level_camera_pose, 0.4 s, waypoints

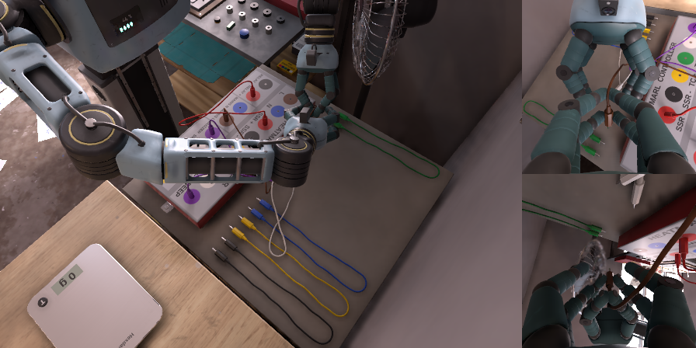R 93 619 487, 29 51 81, -96 15 25, 46, tips 19 -34 131, 19 29 131, -19 30 131, -19 -29 131. L 94 607 504, -4 79 -61, -96 15 25, 0, tips 18 3 132, 19 -7 132, -19 -12 131, -19 11 131. Base. Camera 751, -3 87 49, 100 4 0
R523655372529551581404515525046t500500500i500500500m500500500r500500500 L523652376496579439404515525000t500500500i500500500m500500500r500500500 B500500500

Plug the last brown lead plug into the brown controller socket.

R523655372529550581404515525062t500495500i500510500m500509500r500490500 L523652376497579439404515525001t500487493i500520489m500516493r500484493
